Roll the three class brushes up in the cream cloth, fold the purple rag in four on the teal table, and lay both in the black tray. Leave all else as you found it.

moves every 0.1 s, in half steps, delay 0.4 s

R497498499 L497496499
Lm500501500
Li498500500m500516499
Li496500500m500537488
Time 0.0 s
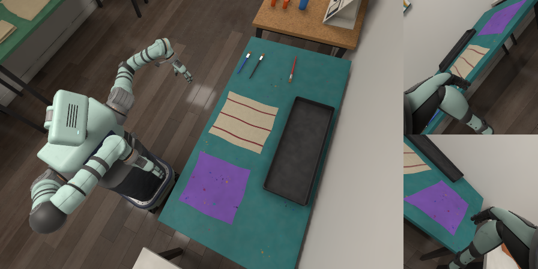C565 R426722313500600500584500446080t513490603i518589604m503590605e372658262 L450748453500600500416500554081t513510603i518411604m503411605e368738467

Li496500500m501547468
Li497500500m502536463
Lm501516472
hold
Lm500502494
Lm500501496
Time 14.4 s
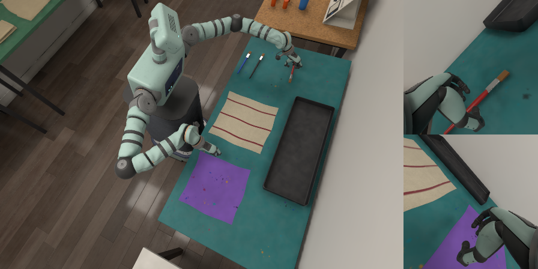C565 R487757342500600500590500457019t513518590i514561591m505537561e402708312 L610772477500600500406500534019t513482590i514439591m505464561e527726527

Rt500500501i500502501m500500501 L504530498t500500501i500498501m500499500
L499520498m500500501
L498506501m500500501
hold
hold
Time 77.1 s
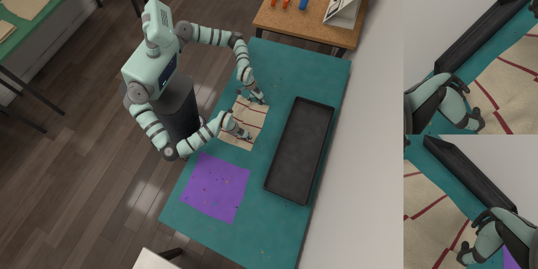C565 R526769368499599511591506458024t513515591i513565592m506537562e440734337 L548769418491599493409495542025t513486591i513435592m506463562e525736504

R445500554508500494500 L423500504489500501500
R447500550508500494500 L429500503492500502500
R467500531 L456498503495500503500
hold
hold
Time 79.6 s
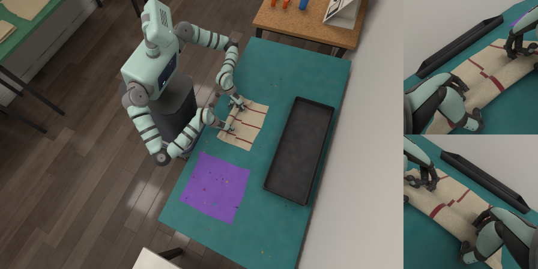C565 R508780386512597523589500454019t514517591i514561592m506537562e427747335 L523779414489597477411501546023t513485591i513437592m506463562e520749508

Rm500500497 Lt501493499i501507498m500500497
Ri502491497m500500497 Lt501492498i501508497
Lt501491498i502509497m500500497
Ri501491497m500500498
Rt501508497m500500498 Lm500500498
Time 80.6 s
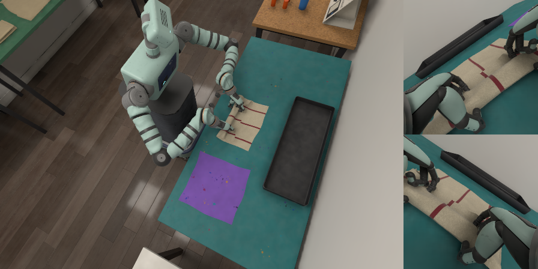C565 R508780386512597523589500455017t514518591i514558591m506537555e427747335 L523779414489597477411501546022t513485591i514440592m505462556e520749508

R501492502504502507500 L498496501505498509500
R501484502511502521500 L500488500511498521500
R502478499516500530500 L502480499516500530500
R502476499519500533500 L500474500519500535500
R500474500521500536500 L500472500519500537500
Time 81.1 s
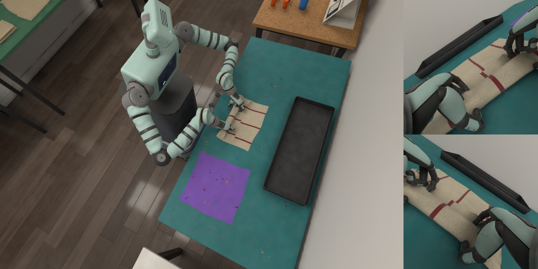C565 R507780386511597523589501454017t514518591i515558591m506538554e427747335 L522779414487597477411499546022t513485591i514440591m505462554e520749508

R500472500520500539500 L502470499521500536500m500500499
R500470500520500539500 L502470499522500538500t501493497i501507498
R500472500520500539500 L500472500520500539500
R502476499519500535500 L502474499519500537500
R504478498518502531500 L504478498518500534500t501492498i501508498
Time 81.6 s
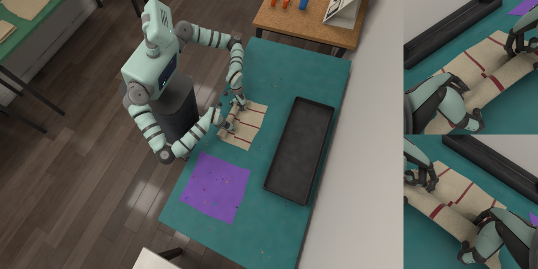C565 R507774386481590539583536457017t514518591i515558592m506538554e435738335 L522774414458591493417465543022t513485592i514440591m505462553e524740502

R508488498513502520500 L507488496511500521500t501491497i501509497
R513502495503500505500 L511502494503500505500
R516510492496500493500 L514512493497498495500e492520489
R516514492494500488500 L516514492494500488500
R514518493489502483500 L514516493490500480500
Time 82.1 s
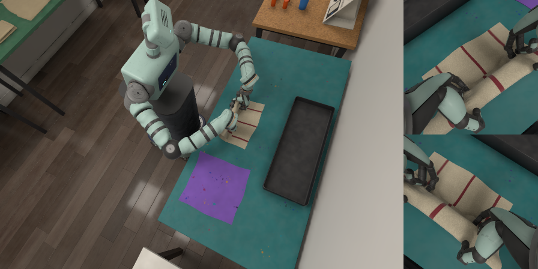C565 R508768386454571553565568466017t514518591i515557592m505538554e444728338 L523767413430571507435432534022t513485592i514440591m505462553e526730493

R514518493485502476500 L512520494487500475500
R512516494483500468500 L512518494482500471500
R511514494482500466500 L510514493481500467500
R511512494482500466500e478536498 L509512495482498466500
R509510495483502468500 L509512495483498468500
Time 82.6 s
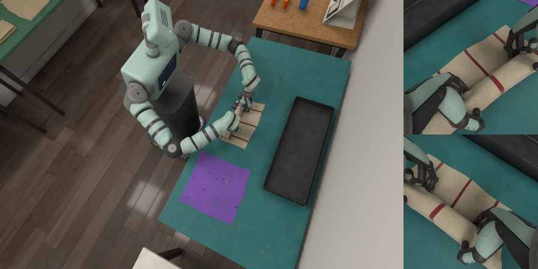C565 R513772383461578549571560463017t514518591i515558592m505538554e445731340 L528772411437578504428441537022t513485592i514440591m505462552e525733491

R500508500486502473500 L500508500486500473500
R484502508491500482500 L484502508491500482500
R480498510495500491500 L480500510495500491500
R490498507 L489498506
R497498504
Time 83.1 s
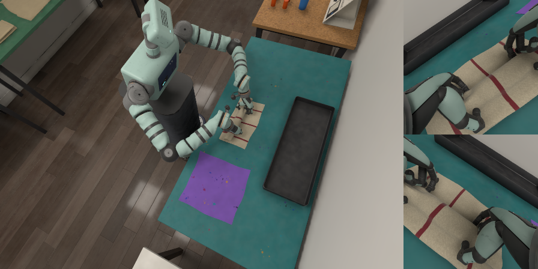C565 R517777381487592536585529456017t514518591i515558592m505538554e439738338 L532777409464593490415471544022t513485591i514440591m505462552e523741497

L498498501t501492498i501508498
Lt501491497i501509497
Lt501492498i501508498
Lt501494498i501507498
hold
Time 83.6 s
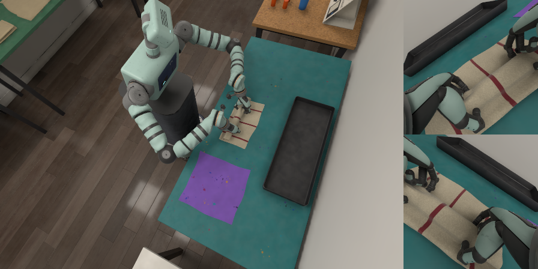C565 R514778382492594533587523455017t514518591i515558592m506538554e435740337 L529778410469594487413478545022t513485591i514440591m505462552e523743501

hold
hold
hold
hold
hold
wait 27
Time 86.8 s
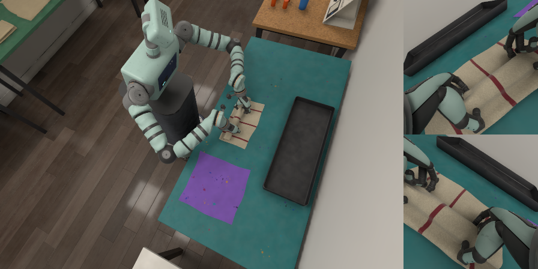C565 R514778382492594533586523455017t514518591i515557592m506538554e435740337 L529778410469594487414478545022t513485592i514440592m505462552e523743501

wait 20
R495496503501500502500t501508497i501490497m500500499 L496496502502500504500
R491494505501500506500t500505498i500495498m500500501 L493496504503500505500t501496498i501504499m500500502
R491494505501500506500t500498499i499504499m500500502 L493494504505500504500t500501499i500497500m500502504
R493490504500500504500t500493500i498511499m500499504 L495490503505500502500t499505500i499492500m500501506
R497472499490498494500t499491500i498511499m500499508 L499472503501500488500t499506500i499492500m500501507
R499454494480498483500t500501500i500501501 L505454506496502475500t501499500i500502500m500500506
R494452489477498483500t500505499i500496500 L508454516499502471500t501496499i500504499
R487462489477498487500i501494500 L508464528502502474500t501493499i501507499m499500500
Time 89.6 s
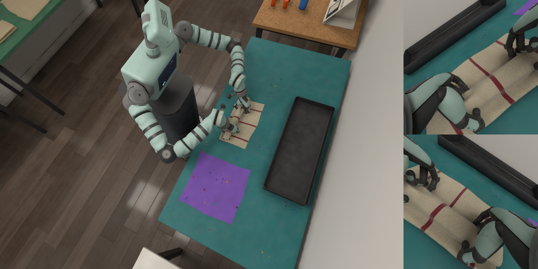C565 R513777383489594533586526456019t514517591i514560591m505538555e436739337 L528777411466594490414474544023t513485591i514438592m505463555e523742500

R476480485480500492500 L505480545505502479500i500503500m500500501
R467492484481500499500 L505492561510500484500t500499500i500502500m500500501
R461498482482498500500 L504498568510500486500t500502500
R460500485482498500500 L502500569510502486500i500501500
R462510493488500502500 L493510556508500489500t500498499i500504499m500500499
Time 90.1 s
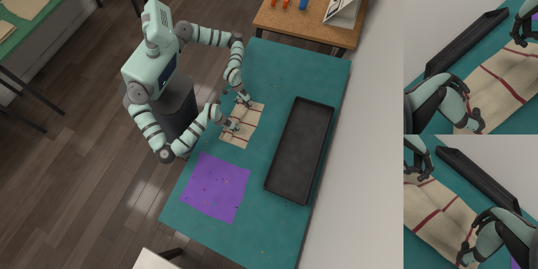C565 R512768380500599516588507454020t514517590i514562591m505537562e436734334 L531768415487599491411493546021t513484591i514438591m505463561e525737503

R466518500492500502500 L486518539506500495500t500499500i500501500m500500499
R480512501 L491512521t500497499i500502499
R494502501498500501500 L497502506502500499500t501499501i500498501m500500501
Lm500500501
hold
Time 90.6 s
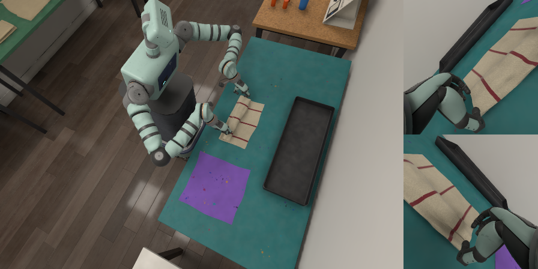C565 R502770375500600502589500454019t514517590i514561591m505537562e430732331 L531770432499600498411500546019t513484590i514441591m505463562e524734516

hold
hold
R493522495 L493520495
R490544489 L490542489
R493542490 L494540492
R497528495 L496528497
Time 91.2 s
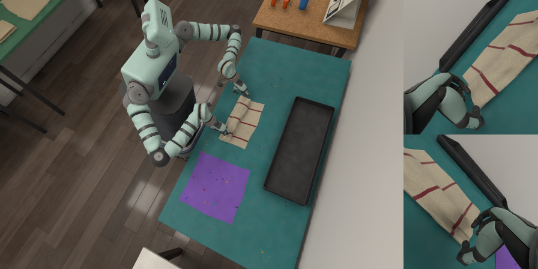C565 R500771375500600500589500454019t514517590i514561591m505537562e429733331 L530771434500600500411500546018t514482591i514439592m505463563e524735518

R498514501 L497514499
L498502501
hold
Ri500498500 Lt500497499i500503500
Rt500502500i500496500 Lt500495499i500505500
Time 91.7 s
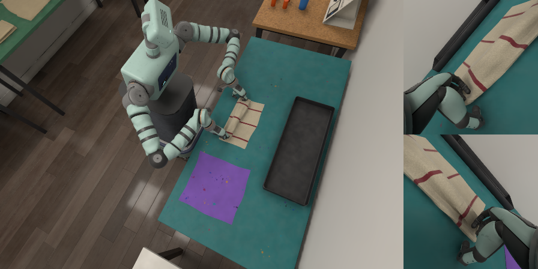C565 R499780373500600500589500454019t514517590i514561591m505537562e425738331 L529780432500600500411500546018t514482591i514439592m505463563e522741517

R498498501t500503500i500496501
Rt500504500i500496501 Li500505500
Rt501504500i501496501 Lt500498500i500504500
Ri501495500 Li500504500
Rt501503500i501495500 Lt500498500i500504500
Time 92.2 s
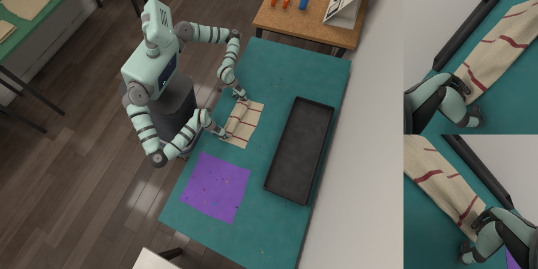C565 R499780374500600500589500454017t514518590i514558591m505537562e425738331 L529780432500600500411500546014t514479590i514443591m505463563e522741517

Rt500503500i500496500 Lt500497500i500504500
Rt500503500i500496501 Lt500497500i500504500
Rt500503500i500496501 Lt500497500i500504500
Rt500503500i500496501 Lt500497500i500504501
Rt500503500i500495500 Lt500497500i500504501
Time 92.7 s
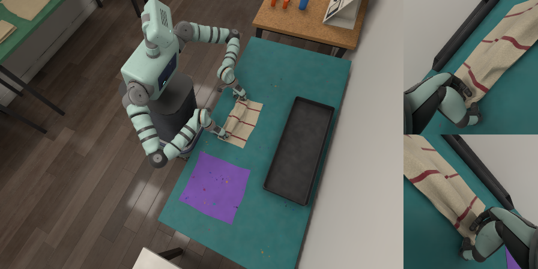C565 R499780374500600500589500454008t515523590i515552591m505537562e425738331 L529780432500600500411500546007t514476590i515449591m505463563e522741517

Rt500504500i501495500 Lt500496500i500504500
Rt500504500i501495500 Lt500496500i501505500
Rt500505499 Lt500496500i501505499
Rt500505499i500496499 Lt500495500
Rt500506499i500498499 Li500504499
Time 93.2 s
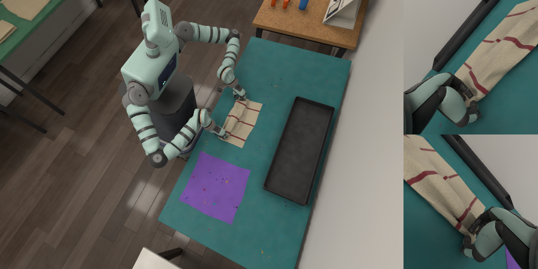C565 R499780374500600500589500454001t515527591i516546592m506537562e425738331 L529780432500600500411500546001t514472591i516454592m505463563e522741517

Rt500503498i500498499 Lt500497498i500503498
Rt501508495i501494496m500500498 Lt501492495i501508495m500500498
Rt502512493i502490494m500500497 Lt502488492i503511492m500500497
Rt502513493i502489493 Lt502487493i502512492
Rm500500497 Lm500500497
Lm500500497
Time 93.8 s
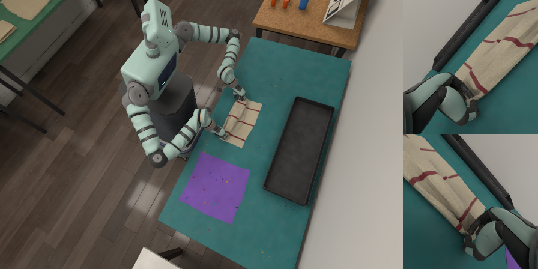C565 R499780374500600500589500454000t514530592i516542591m506537562e425738331 L529780432500600500411500546000t514469592i516457592m505463563e522741517

Rm500500497
Lm500500497
R500494500m500500497 L500494500
R507478496503500505500 L507478496503498505500m500500497
R514462493506500511500m500500498 L514462493506498511500
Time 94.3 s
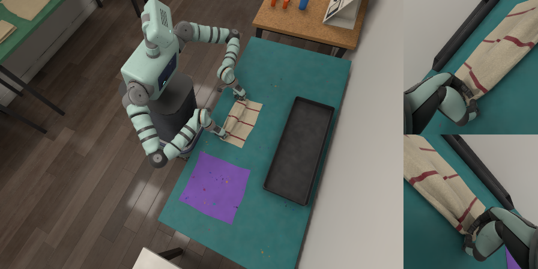C565 R499780374500600500589500454000t514530591i516541591m506537558e425738331 L529780432500600500411500546000t515469591i516457591m505463558e522741517

R521456489507500514500m500500498 L521458489507500514500m500500498
R527458486508500516500m500501498 L527460486508500516500m500499498
R534466482508500516500 L534466482508500516500
R539476480508500516500 L539476480508500516500
R543490478508500516500 L543488478508500516500
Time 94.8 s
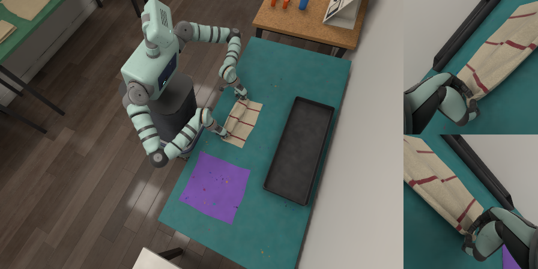C565 R501776373496600502589505454000t514530591i516541591m506537555e427735331 L531776431496600502411495545000t515469591i516457591m505463554e523738515

R541502479507500514500 L541502479506500512500
R535514481504500507500 L535514481504500507500
R527524483501500502500 L528524485502500504500
R522530486 L523530488
R520530490 L520530490
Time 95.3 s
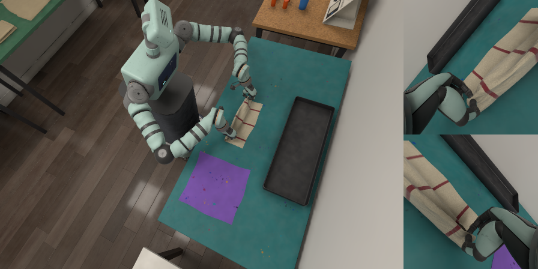C565 R511770368479597510586523455000t514530591i516541591m506538553e436728333 L541770426480597510413477544000t515469591i516457591m505462553e527731507

R511518494 L511518494
R502504499
hold
hold
hold
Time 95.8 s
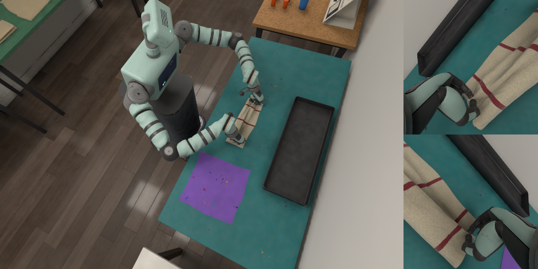C565 R519777363475596513585528456000t514530591i516541591m506538553e441732337 L549777422475596513414472544000t515469591i516457591m505462553e526734500

hold
Li502511493
Rt502508495i501496496m500500502 Lt501493496i501505496m500501502
Rt501498499i499507500m500499504 Lt500502499i499494499m500500505
Rt500491500i498515501m500498507 Lt500509500i498486500m500502507
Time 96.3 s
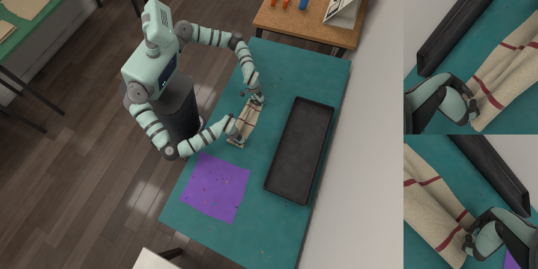C565 R519778363476596512586527456000t514530591i516541591m506538553e441733337 L550778422476596512414473544000t515469591i516457591m505462553e525735500

Rt500489501i498516502m500499507 Lt499511501i497485501m500501507
Rt500492501 Li498489501m500501504
Rt500497500i499504500m499501503 Lt500504500i500496500m500499503
Li500499500
R497494499m500500501 L499494503
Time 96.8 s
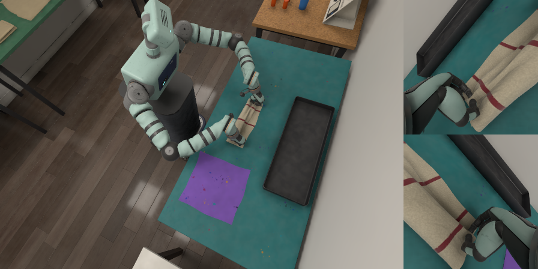C565 R519778363476596512586527456001t514529590i516547591m506537557e441733337 L550778422476596512414473544000t515471590i516452590m505463557e525735500

R490484485 L507484517
R482472473t500497500i500502500 L513472529t499503500i499497500
R479468477498500496500t500496500i500503500 L508468532497500495500
R479468486494500489500 L499468528494500489500
R479470502490500480500 L487470518490500480500i500499500e495506530
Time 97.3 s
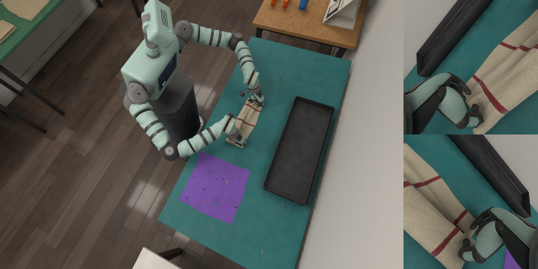C565 R519777363476596512586527456013t514521591i514558592m505537562e441733337 L550778422476596512414473544014t514479591i514442591m505463562e526735500

R479474516487500475500 L475474508487500475500t500501500
R479480525487500475500 L467480501487500475500
R480490531489500479500 L462488497489500479500
R484502538494500488500 L459502494494500488500
R486512541 L459512490
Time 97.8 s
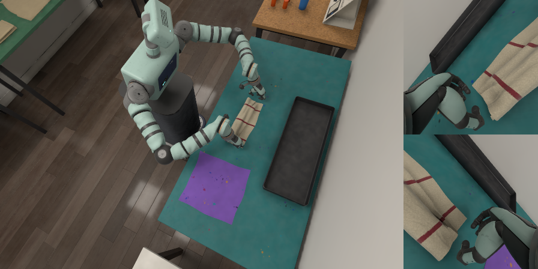C565 R515770358484598508587518455018t514518591i514561592m505537562e434730332 L551770428484598508412483545018t514482591i514439592m505463562e526733509

R492508527 L473510492500500500500
R496500509
hold
hold
R489514508500504500500 L495514503500506500500
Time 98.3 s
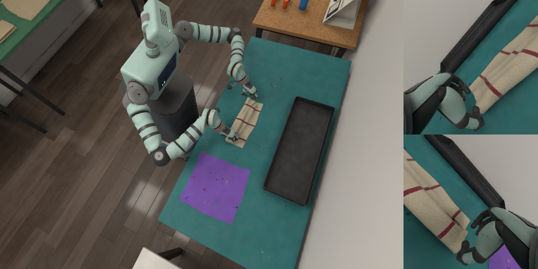C565 R510769367500600500589500454019t514517591i514561592m505537562e431732331 L541770427500600500411500545019t514482591i514439592m505463562e524736512

R480532513500510500500 L492530502500510500500
R485534510 L495532503500508500500
R496530505 L496530502
R498526501 L498524501
R497520499 L498518501
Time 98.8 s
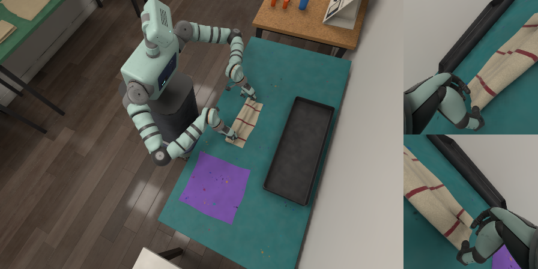C565 R509771369500600500588500453019t514517591i514561592m505537562e431733332 L540772426500600500412500547019t514482591i514439592m505463562e524737512

R498508501 L498508501
hold
hold
Rt500503500i500498500 Lt500497500i500503500
Rt500505500i500495500 Lt501495500i501505500
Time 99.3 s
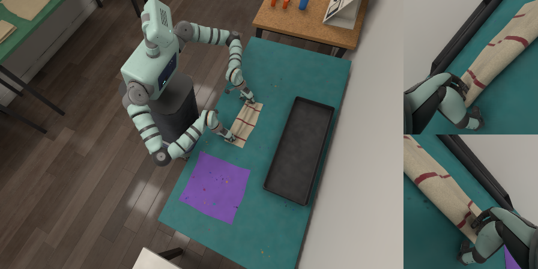C565 R508780370500600500587500450018t514517591i514561592m505537562e429738333 L539780427500600500413500550019t514482591i514439592m505463562e522742513

hold
Ri500496501 L498498501i501505500
Rt500502500i500496501 Lt500498500i500504501
Ri500496501 Li500504501
Rt501502500i501495501 Lt500498500i500504501
